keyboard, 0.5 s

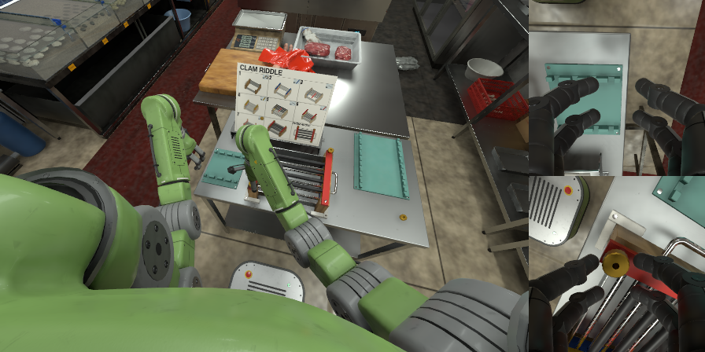R -32 664 355, 0 100 0, -28 0 96, 32, tips 18 -24 147, 18 24 147, -18 22 146, -18 -22 146. L -281 620 420, 0 100 0, -97 0 24, 34, tips 18 25 147, 18 -25 146, -18 -25 147, -18 25 147. Base. Head 13 60. Camera 787, 0 87 50, 100 0 0

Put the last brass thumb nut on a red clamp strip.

R> d54 r30 s9 middle 0 1 1 ring 0 -1 0
